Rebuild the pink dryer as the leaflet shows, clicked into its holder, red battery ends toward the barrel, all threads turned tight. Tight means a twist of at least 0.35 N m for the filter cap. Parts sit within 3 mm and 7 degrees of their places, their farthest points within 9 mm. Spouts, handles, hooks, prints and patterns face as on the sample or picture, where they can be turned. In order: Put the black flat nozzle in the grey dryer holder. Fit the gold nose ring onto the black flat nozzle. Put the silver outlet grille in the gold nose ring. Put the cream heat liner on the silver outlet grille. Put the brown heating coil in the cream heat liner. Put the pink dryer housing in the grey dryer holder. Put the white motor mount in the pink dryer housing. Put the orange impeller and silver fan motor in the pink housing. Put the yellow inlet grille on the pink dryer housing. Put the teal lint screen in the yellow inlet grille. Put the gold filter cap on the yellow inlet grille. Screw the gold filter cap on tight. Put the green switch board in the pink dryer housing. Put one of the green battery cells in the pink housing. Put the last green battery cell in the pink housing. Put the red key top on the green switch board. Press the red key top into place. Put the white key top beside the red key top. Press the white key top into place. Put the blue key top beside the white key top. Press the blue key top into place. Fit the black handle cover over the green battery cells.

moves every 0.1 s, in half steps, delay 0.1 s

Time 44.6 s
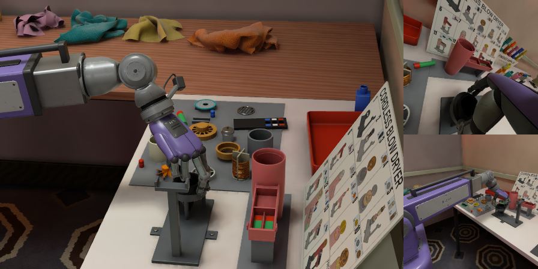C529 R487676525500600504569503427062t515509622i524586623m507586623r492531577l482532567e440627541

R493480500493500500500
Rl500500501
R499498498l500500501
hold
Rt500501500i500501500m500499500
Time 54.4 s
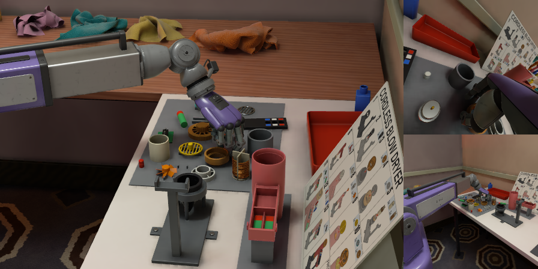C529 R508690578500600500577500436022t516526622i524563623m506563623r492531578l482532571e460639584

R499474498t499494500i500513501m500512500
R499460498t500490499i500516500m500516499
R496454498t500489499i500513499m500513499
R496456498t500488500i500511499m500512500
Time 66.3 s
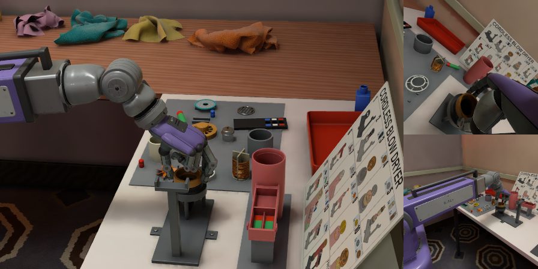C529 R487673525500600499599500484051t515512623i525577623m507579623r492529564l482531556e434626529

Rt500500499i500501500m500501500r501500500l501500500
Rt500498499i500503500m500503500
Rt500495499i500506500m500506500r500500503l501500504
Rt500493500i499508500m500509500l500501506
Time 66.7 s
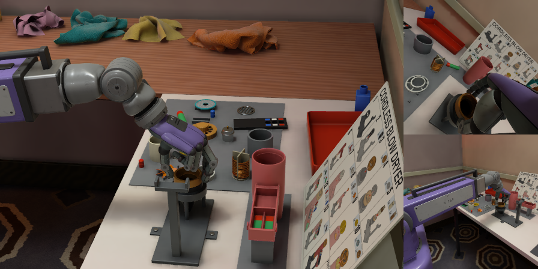C529 R487673525500600499599500484055t516511622i525580623m507581623r492529564l483531556e434625529

Ri499509500m499511500r499502509l500501510
Rl500501506
R497492499m499503500r500501504
R497482499t499500500m500499500r500501503l500501502
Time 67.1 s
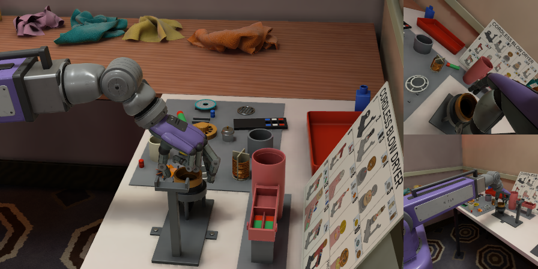C529 R487673525500600499599500484071t516505622i524589623m506592623r492530573l482532565e434625529

R497474499m500498500r500501503l500501502
R499474498l500501502
R499480498t500501500r500501503l500500504
Rr500500502l500500504
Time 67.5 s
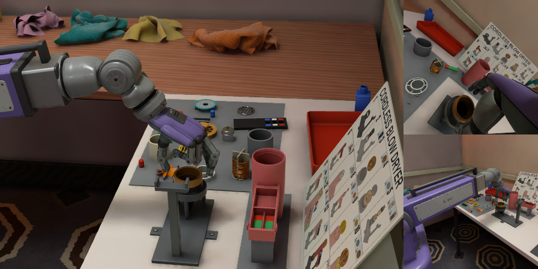C529 R487668525500600499599500484070t515505622i524589623m506591623r492531577l482533567e434622529

hold
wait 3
Rt500499500i499501500m500498500
Rt500496500i497505499m499488499
Rt500491500i494510497m498471491
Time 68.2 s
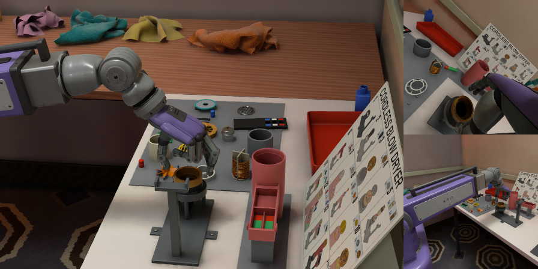C529 R487668525500600499599500484070t515505622i524590623m506590623r492531579l482532570e434621529

Rt500487500i494512496m499457476
Rt500488500i494509497m501461469
Ri497505498m501477478
hold
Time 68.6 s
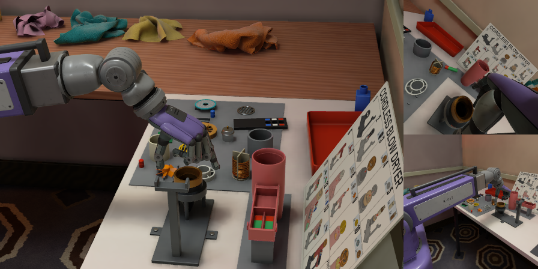C529 R487668525500600499599500484066t515492622i516602619m505544598r492531579l482532570e434621529

Rm501495492
Rt501501500
R501500509t500504500i499497501
R505502523t500508500i499493502m500499498
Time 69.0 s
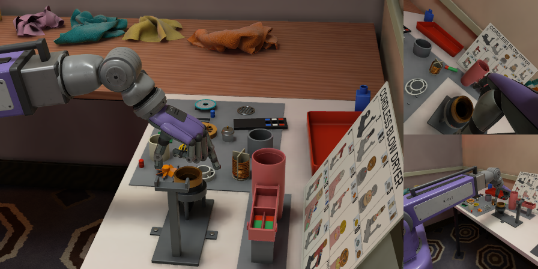C529 R487668525500600499599500484065t515490622i516603619m506537588r492531579l482532570e434621529

R513504542t500510500i500491503
R518508560t500511499i500490502
R524512577500502500500t500510496i500489495
R528514594t500511489i500490491
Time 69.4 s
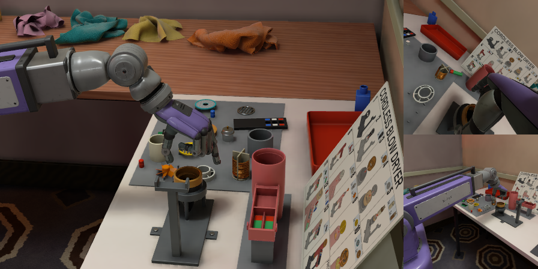C529 R490669535500600499599500483047t515502622i515592621m506537587r492531579l482532570e436622535

R532514603502502499500t500510486i500490486
R531516606501502497500t501510488i500495492
R532516608t501506494i501496493
R532516608502502499500t500503499i501497499r500500499
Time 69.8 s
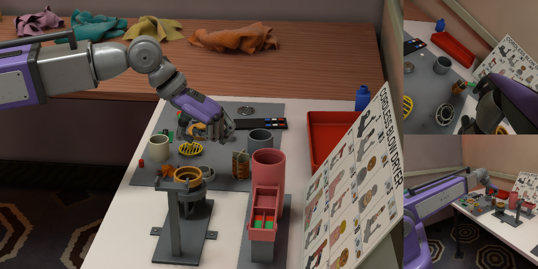C529 R497673558501600498598499482028t516516607i515581609m506537587r492531579l482532570e444626557

R534516607502504499500t500509498i502488496m500498496r500499496l501499498
R534516607t500501499i500499499m500499500r500500499l500500501
R532514608502502499500t500506498i500496498m500499498r500500498l500500499
R532514608t501498500i500503499m500501502r500500501l500501502
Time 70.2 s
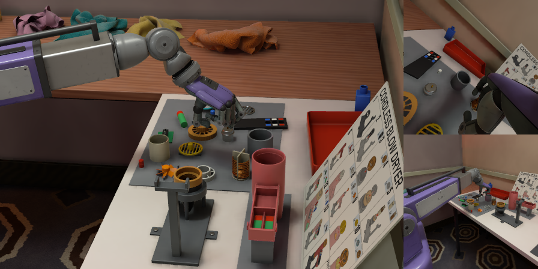C529 R504677580501600499598499480020t516520606i516576606m506535586r492531577l482532569e452628575

R534516610502502499500t500497500i500503499
R532516608
R532516608502502499500
R534514607
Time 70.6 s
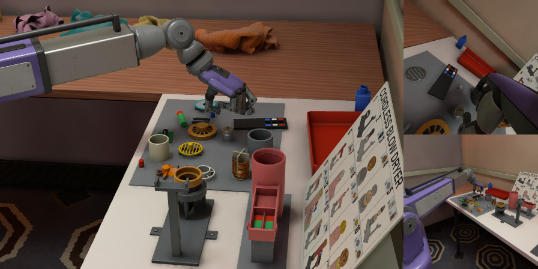C529 R510680599501600499598499478024t516518606i516578605m506536587r492531578l482532570e457631590

R533514605502502499500
R531514602501502497500
R527514592501502497500
R524510577502502499500
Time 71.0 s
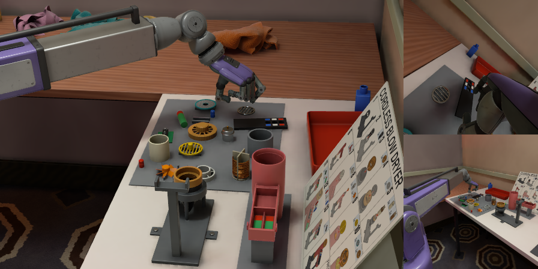C529 R517683620502600499597498477025t516518606i516579605m506536587r492531578l482532570e465633609

R520506559
R512504540
R505502523
hold
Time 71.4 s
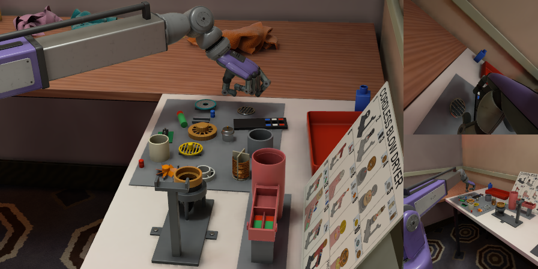C529 R521685632502600500597498476025t516518606i516579605m506536587r492531578l482532570e470635622

hold
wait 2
R500498500500502500500
hold
hold
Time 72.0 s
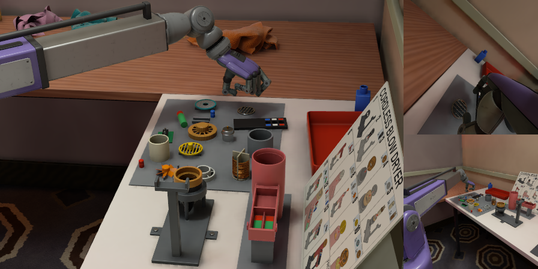C529 R521685632502600500597498475025t516518606i516579605m506536587r492531578l482532570e470636622

hold
R496512498
R496528498
R497536499
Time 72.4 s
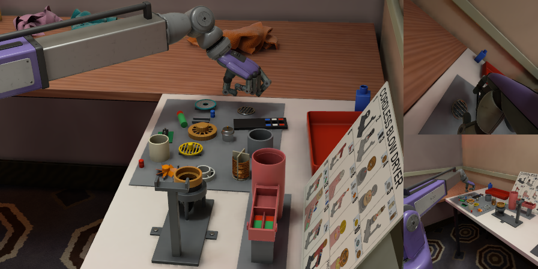C529 R521686632502600500597498475025t516518606i516579605m506536587r492531578l482532570e470636622

R497536499
R497530499
R499524498
R499518498
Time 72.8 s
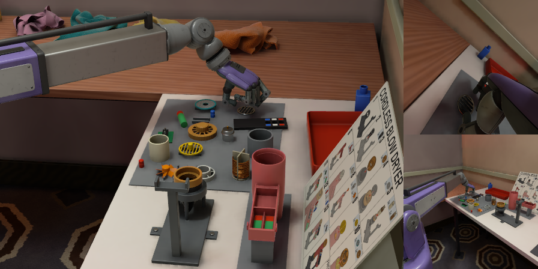C529 R521694632502600500597498475025t516518606i516579605m506536587r492531578l482532570e470644622

R499512498
R499506498
hold
hold
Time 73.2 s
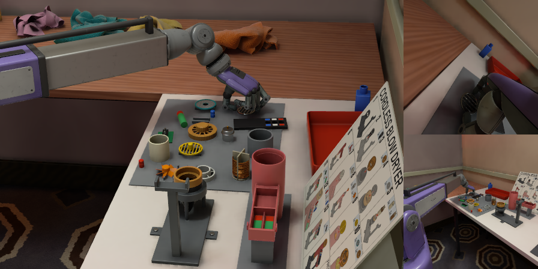C529 R521696632501600500597499475024t516518606i516579605m506536587r492531578l482532570e470645622

Rt500503499i500496500
Rt501504498i501495500
Rt501504498i501495500
Rt501504499i501495500
Rt500501500i500498499
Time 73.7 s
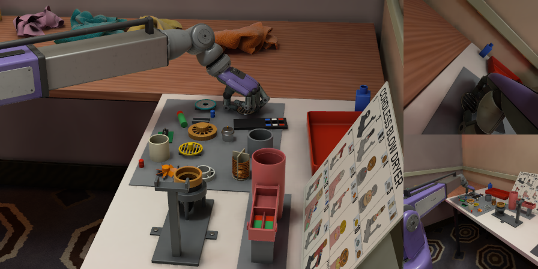C529 R521697632501600500597499475019t517521605i517575605m506536587r492531578l482532570e470645622

Rt500504500i500496499m500499497r500499497l501499498
Rt500504499i500496498m500498496r500499496l501499496
Rt500505499i500495499m500498496
Rm500498496r500499496l502499496
R499490498m500498496r500499496l501499496
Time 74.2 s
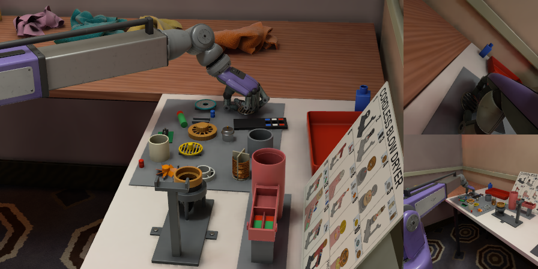C529 R521697632502600500597498475017t517522605i517573605m506534583r492530575l483531567e470645622

R499472498m500499496r500499496
R495452484500498500500m500499496r500499496l501500497
R486440464m500499496r500499496l501500497
R477442436500496500500
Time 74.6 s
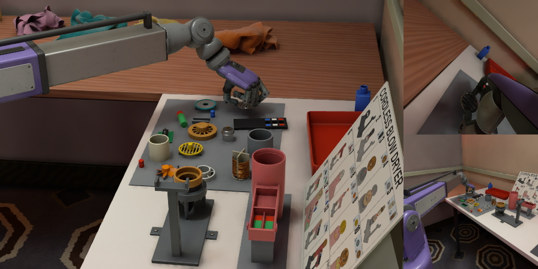C529 R520691630502600500597498476016t517522605i517573605m506533578r492529571l483531562e470641622

R471444412499494498500m500500497r500500496l500500498
R464454394499492498500
R463460388500492500500
R462468387500492500500m500500498r500500497
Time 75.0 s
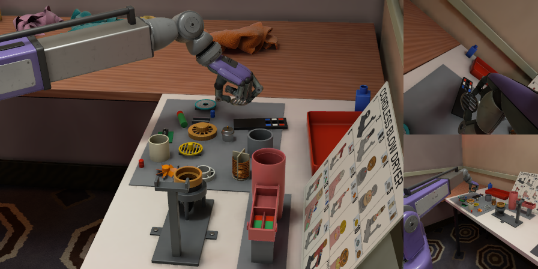C529 R514681613503600499598497480016t517522605i517573605m506532575r492529568l483530559e463633606

R462470384500492500500
R462474384500494500500
R460478385500494500500
R460480385500492500500
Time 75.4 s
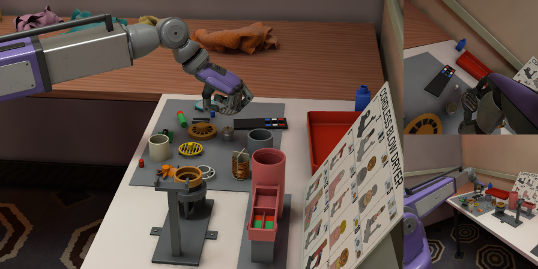C529 R506675587503600500599497486016t517522605i517573605m506532573r492529567l483530559e452627579

R462480384499492498500
R461482382497492499500
R460486380498492501500
R459486383500492500500
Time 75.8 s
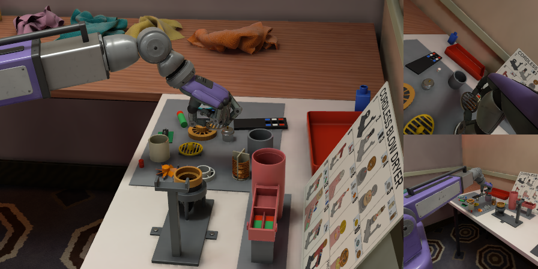C529 R500672567503600500600497491016t517522605i517573605m506532573r492529567l483530559e446626564

R461486382500494500500
R460488385499494498500
R463490385499492498500
R465490396500492500500
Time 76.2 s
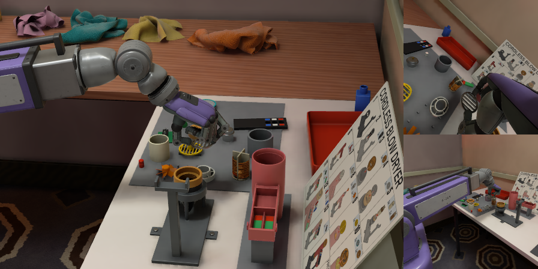C529 R492670544504600500600496496016t517522605i517573605m506532573r492529567l483530559e438624543

R470492410498494501500
R476494430
R482496450500498500500
R489496469500498500500
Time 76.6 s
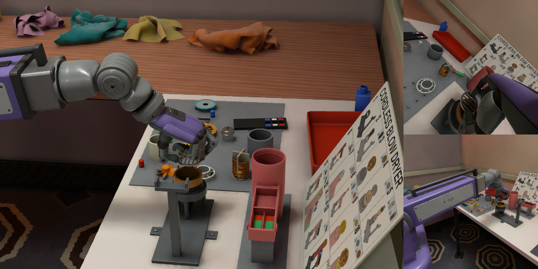C529 R486669526504600500600496500016t517522605i517573605m506532573r492529567l483530559e432623526

R495498484
hold
hold
hold
hold
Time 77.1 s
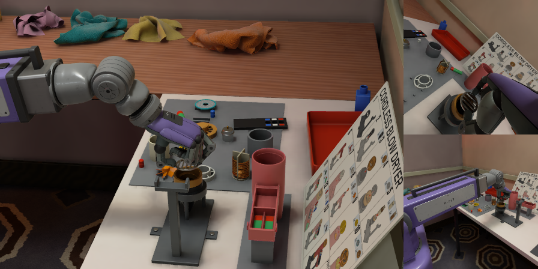C529 R486669525504600500600496501016t517522605i517573605m506532573r492529567l483530559e431623524

hold
R497502499500502500500
R497508499502504499500
R497510499503504498500
R499510498
R499510498503504501500
